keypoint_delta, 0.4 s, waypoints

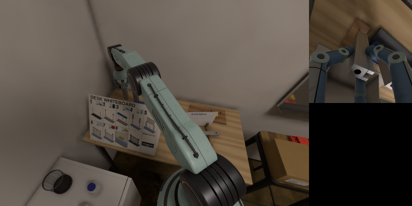R -208 624 693, 0 100 0, 98 0 -20, 23, tips 0 -21 147, 17 8 147, -16 9 147. Base. Camera 805, 0 75 66, 100 0 0

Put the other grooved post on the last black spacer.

R520399500514501481483501515t500506498i487495494m513495494 B500500500
